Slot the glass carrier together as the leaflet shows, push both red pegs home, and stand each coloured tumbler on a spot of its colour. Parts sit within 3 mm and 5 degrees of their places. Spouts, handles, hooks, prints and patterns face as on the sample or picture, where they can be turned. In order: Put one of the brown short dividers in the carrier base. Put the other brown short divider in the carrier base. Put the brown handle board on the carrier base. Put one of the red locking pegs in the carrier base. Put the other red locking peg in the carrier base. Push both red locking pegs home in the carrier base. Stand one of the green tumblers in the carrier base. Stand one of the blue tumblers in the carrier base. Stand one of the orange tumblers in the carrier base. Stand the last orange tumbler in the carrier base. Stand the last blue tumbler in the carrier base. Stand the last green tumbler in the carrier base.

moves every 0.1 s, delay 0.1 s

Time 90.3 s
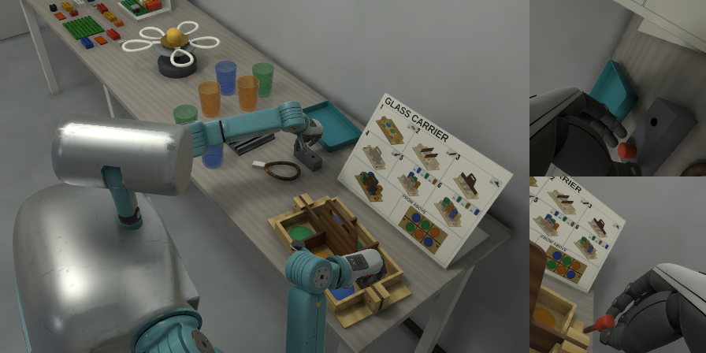C544 R555732418530592525588464531004t515537625i521563625m504548625e513750350 L534753553480594527420500440033t515477624i521429625m504430625e453713510

R467508544499488495500t501504499e499498515 L480470503490497490500
R469506545499488494500e506493514 L474477505486497488500
R471506545499488495500e504494518 L473482505485497487500
R471505545499487495500 L474482505486497487500
R470504546500487495500 L473482505486497487500
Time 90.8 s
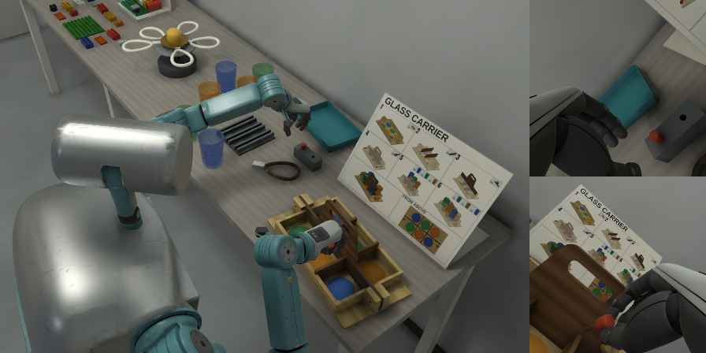C544 R539735442532590529575457550004t515537625i522563625m504548625e513748360 L523740554497600507423502436032t515477624i521430625m504430625e436712519

R470504545500487494500 L473483505486497487500
R471505545499487494500 L473484505485497487500
R472505546499487494500e495492525 L473483505485497487500
R472505546499487495500e502486525 L473483505486497487500
R472505546500487495500e512477525 L473484504486497487500
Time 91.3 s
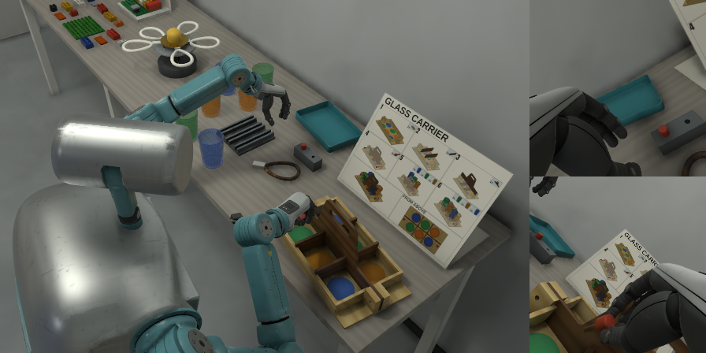C544 R524738467535587535557451566004t515537625i522563625m504548625e510744374 L510730556521596481427502431032t515477624i521430625m504430625e418711522

R474506547500488495500e517469527 L474485504486497487500
R476506548499488495500e515464529 L474485504486497487500
R478507548499489495500e509462531 L475485504486497488500
R480512545500491496500e503464531 L479487504488497490500
R482518540500493498500e496468529 L484491503491498492500
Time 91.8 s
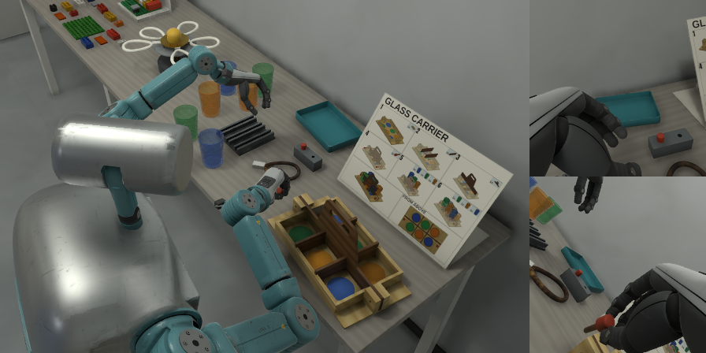C544 R511741492535584540537448577004t515537625i522563625m504548625e515726390 L498721557543581461432501427032t515477624i521430625m504430625e402710522

R485523533500496499500e489479525 L491495501
R488523526e482492520 L497498500
R493516515
hold
R500501500
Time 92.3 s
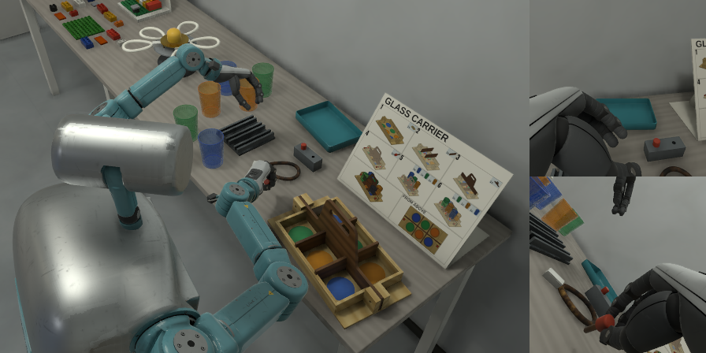C544 R505751506535584542532447579004t515537625i522563625m504548625e510722399 L495719558547577457433500426032t515477624i521430625m504430625e400710522

hold
hold
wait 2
R501500499 L501501499 B500501500
R502500498 L502501498 B500502501
R503500497 L504501496 B500503502
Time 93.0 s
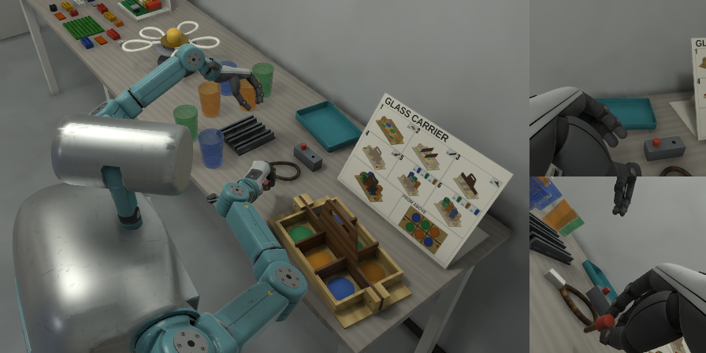C544 R505751506534584542532447579004t515537625i522563625m504548625e510722399 L495720558547577457433500426032t515477624i521430625m504430625e400710522

R505500495 L505500495500501500500 B500504503
R506500493500501500500 L507499494 B501504504
R506500492 L508499493500501500500 B501505505
R507500490500501500500 L510500491 B501507505
R508500489500502500500 L511501489499501500500 B500508506
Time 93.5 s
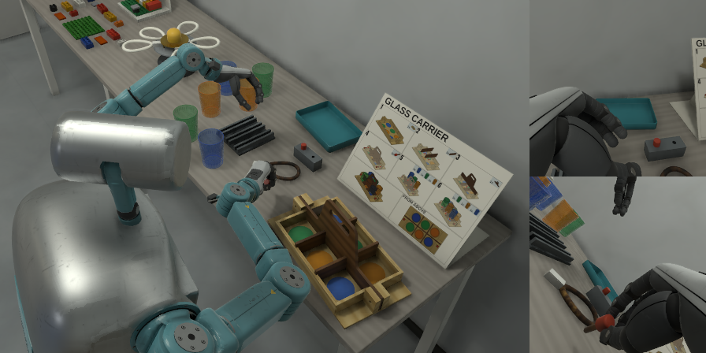C544 R505751506534584542532447579004t515537625i522563625m504548625e512723399 L495719558547577457433500426032t515477624i521430625m504430625e399711524

R509500488 L512500488500502500500 B500509507
R511500487500502500500 L514499487500502500500 B501509508
R512500485e513500488 L515500486500502500500 B501510508
R513501484500502500500e514500487 L516501485500502500500 B501511508
R513500483500502500500 L517500483500502499500 B501512509
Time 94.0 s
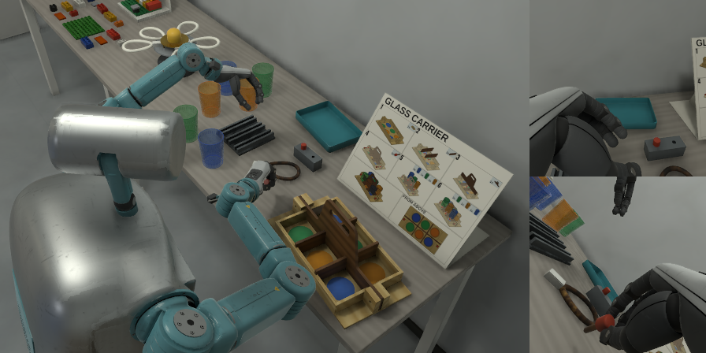C544 R505751506535584542532447579004t515537625i522563625m504548625e515724401 L495720558547577457432500426032t515477624i521430625m504430625e397713529

R514500482500502500500 L518500483500502499500 B501513510
R515500481500502500500 L519500482500502500500 B501513511
R515500480500503500500 L520500481500502500500 B501514511
R516500479500503500500 L521499480500503500500 B501514512
R517501479499503500500e515499481 L521500479500503500500 B501515512
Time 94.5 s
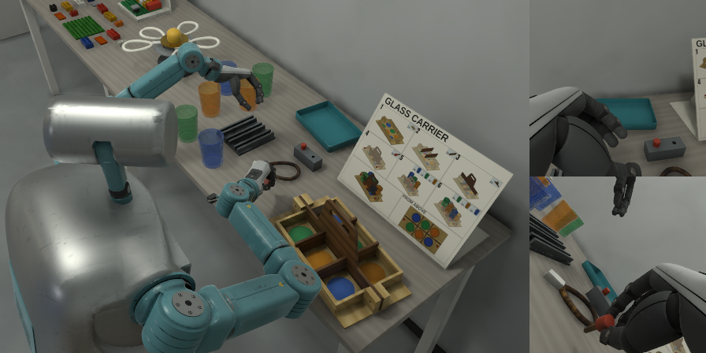C544 R505751506535584543532447578004t515537625i522563625m504548625e518726403 L495719558547577457432500426032t515477624i521430625m504430625e395716535

R518501478499503500500e515498480 L522501478500503500500 B501515512
R518500477500503500500e514499479 L523500478 B501516512
R518500476500503500500 L523500478500503500500 B501516513
R518500476500503500500 L523500478500503500500 B501517513
R518500476500503500500 L524500477500503500500 B501517513
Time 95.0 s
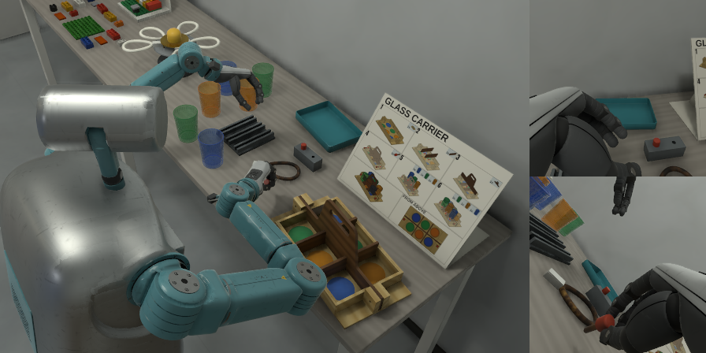C544 R505751506535584542532447578004t515537625i522563625m504548625e521726404 L495720558547577457432500426032t515477624i521430625m504430625e394718541

R518500476500503500500 L524500476500503500500 B501517513
R519500476e513497476 L524500476500503500500 B501516514
R519500476500503500500e513495476 L524500477500503500500 B502516514
R519500475500503500500 L524500477500503500500 B502517513
R518501476499503500500 L524500478500502500500 B501517513
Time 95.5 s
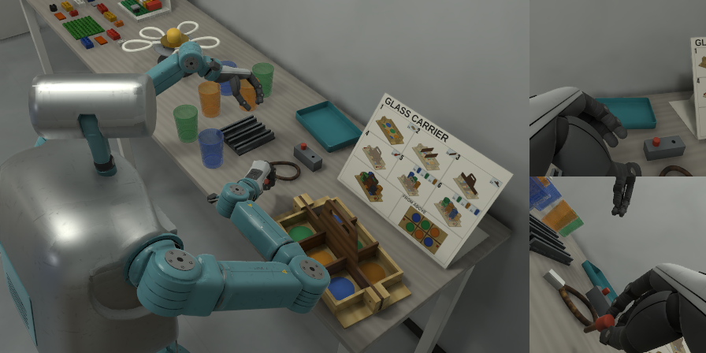C544 R505751506535584543532447578004t515537625i522563625m504548625e523725405 L495719558547577457432500426032t515477624i521430625m504430625e394719547

R518500476499503500500 L524500477499503500500 B501517513
R518500476500503500500 L523499477500503499500 B501516513
R518500477500503500500e509495475 L523501478500503500500 B501516513
R517500477500503500500e509494476 L523500478500503500500 B501516513
R517500478500503500500e508494476 L522499479 B501515512
